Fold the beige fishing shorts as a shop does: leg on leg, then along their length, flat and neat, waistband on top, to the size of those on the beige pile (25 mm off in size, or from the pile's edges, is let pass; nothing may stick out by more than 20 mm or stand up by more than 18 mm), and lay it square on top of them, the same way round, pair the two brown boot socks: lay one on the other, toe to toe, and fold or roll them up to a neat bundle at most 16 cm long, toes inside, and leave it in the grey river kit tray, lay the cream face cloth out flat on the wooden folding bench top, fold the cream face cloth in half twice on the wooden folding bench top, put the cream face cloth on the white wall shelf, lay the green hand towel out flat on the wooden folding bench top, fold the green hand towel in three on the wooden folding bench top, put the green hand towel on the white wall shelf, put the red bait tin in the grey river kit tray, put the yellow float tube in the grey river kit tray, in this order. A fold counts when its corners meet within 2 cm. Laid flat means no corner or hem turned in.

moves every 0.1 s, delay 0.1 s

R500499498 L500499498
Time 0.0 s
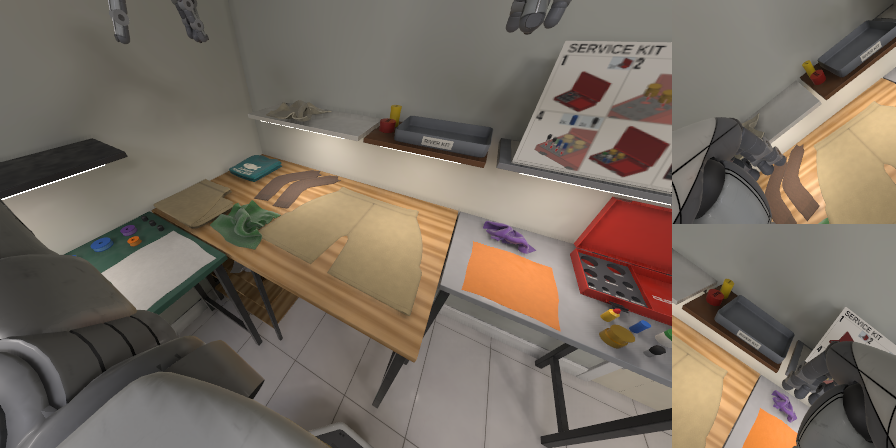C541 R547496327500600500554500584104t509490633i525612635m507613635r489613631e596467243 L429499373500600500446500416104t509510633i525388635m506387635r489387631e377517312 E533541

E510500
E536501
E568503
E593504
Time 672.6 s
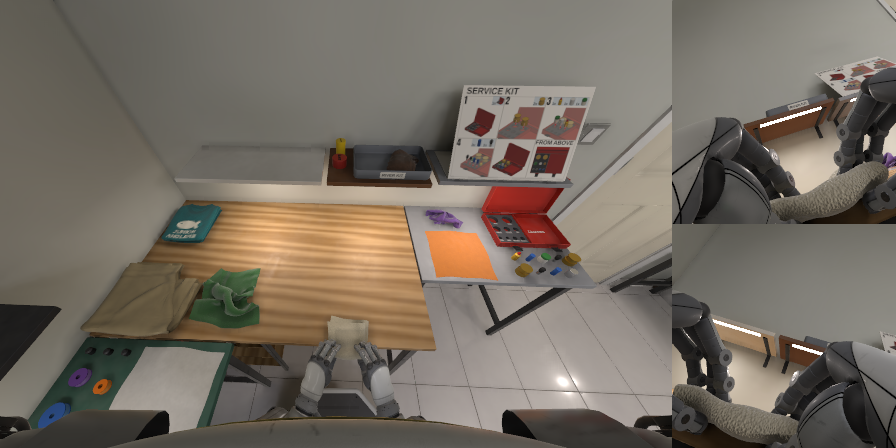C548 R519704295462548579503415553015t516535634i524566636m506566635r489562632e593640227 L499704296545548576498585448013t516466634i525439635m507436635r489439632e417643229 E500548

Rm500497500 Lt500498500r500503499
Lt500498500
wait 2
R500499500t501512497i500493498m500495498 L500500499t501488497i499507498m499506499r500505498
R500498500t503526490i498485494m500491496 L500498499t503473490i497515494m499510496r500507497
R500497499t505539481i497478490m499486494 L500497499t505460481i496523490m499514494r500509496
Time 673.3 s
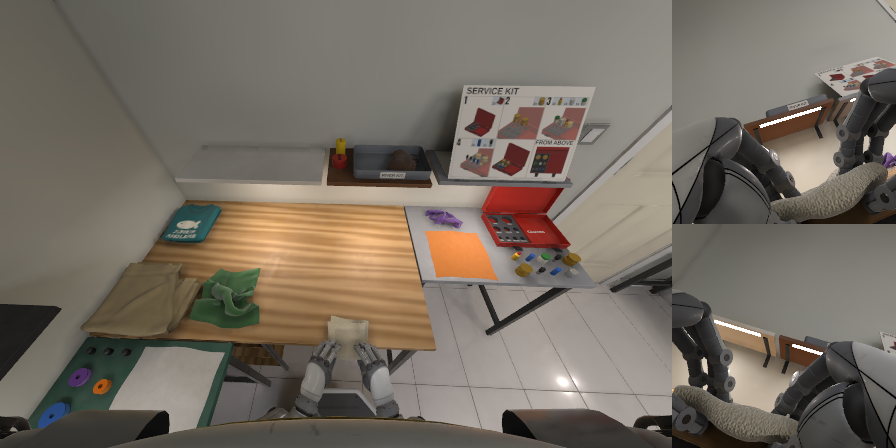C548 R519704295462548579503415552013t516536634i525565635m506565636r489561632e593640227 L499704296545548576498585448012t516466634i525439636m507436636r489438633e417643229 E500548

R500497499t505540478i496477489m499485493r500497500 L499497499t505459479i496525488m499515493
R500497499t505537479 L499497498t505460479
R500496499t505536480i494478490m500484493 L499497498t505460479
R500496498t505536480i489481492m499483493r500497499 L499496499t505460478i496526487m500515493
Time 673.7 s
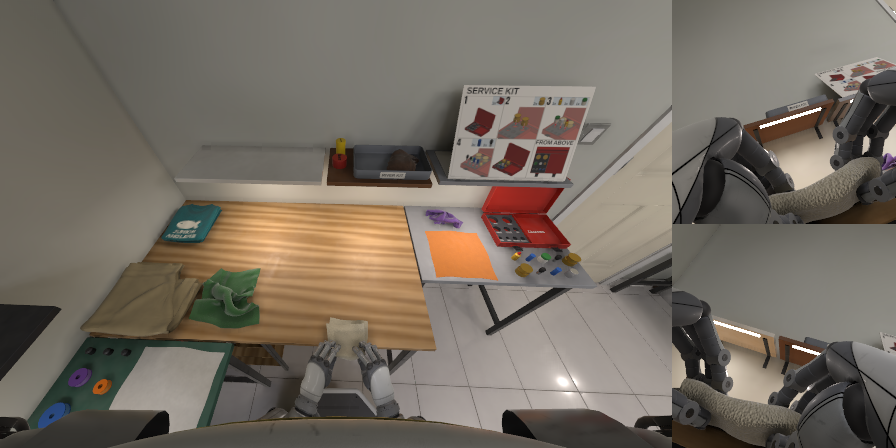C548 R519703295462548579503415552004t517542632i532560634m506566636r489560632e594640227 L499703296545548575497585447006t517461633i524440636m506439635r488442631e416643228 E500548

R500496498t505537480i491479491m499482493r500497499 L499496499t505460479
R500498499t505536480i498475489 Lt505460479i496527487
Rt505536480i501474488 Lt505460478m499515493
Rt505537479m498484492r500498500 Lt505459478
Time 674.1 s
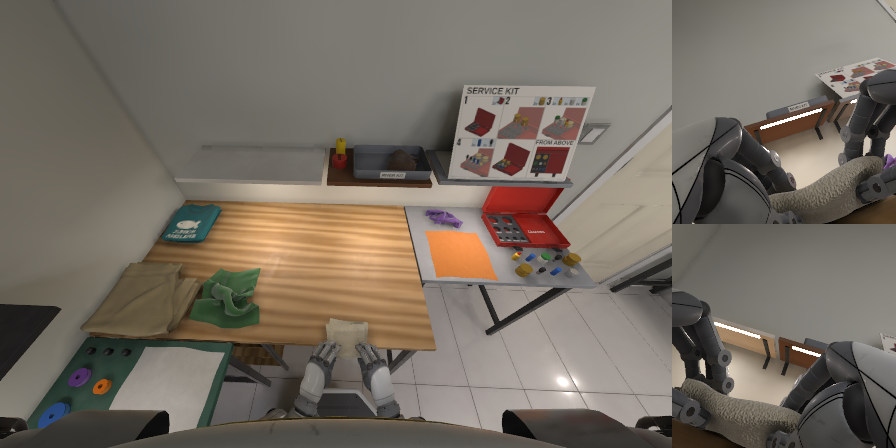C548 R519702295462548579502415553004t518543632i522563636m507563636r489557632e595639226 L499702295545548575497585447005t517461633i525440636m507439635r488443631e415643227 E500548

Rt505537480m498482492 Lt505459478i495527487m498516493
Rt505537479 Lt506459478
Rt505537479 Lt506458478
Rt505537479i494474488r500498499 Lt506458478m500516492
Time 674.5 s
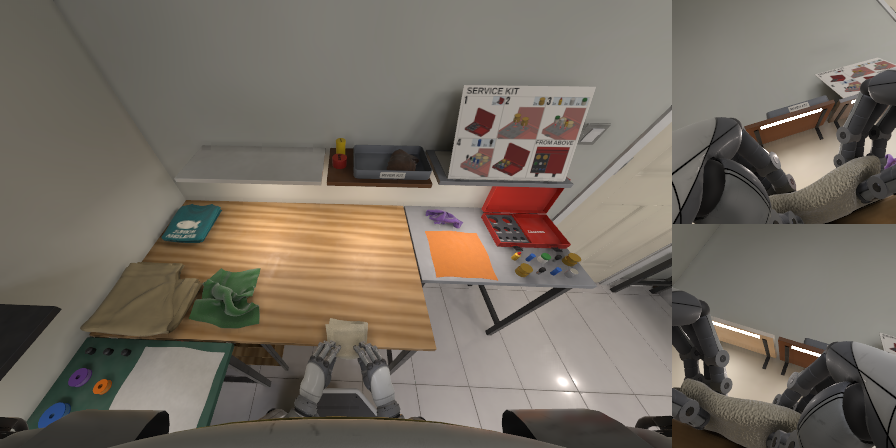C548 R519702295462548579503415553004t518544632i526562636m507564637r488557632e595639226 L499702295545548575498585447005t517462633i525441636m506440636r488443631e415643227 E500548

Rt505537479m499482491 Lt506457478i494527487
Rt505537479 Lt506457478
Rt505538479r500498499 Lt506457477i494527486m497517492
Rt505538479 Lt506456477i494528486
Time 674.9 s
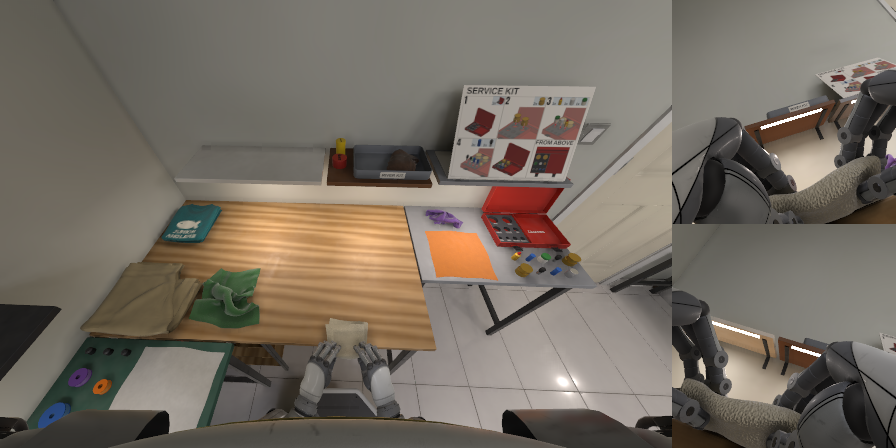C548 R519702295462548579503415553004t518543632i526562636m507564637r488557632e595639226 L499702295545548575498585447005t517462634i525441636m509440636r488443631e415643227 E500548

Rt505538479m499481491 Lt506456477
Rt505538479r500498500 Lt506456477
Rt505538479 Lt506456477
Rt505538478r500498500 Lt506456476
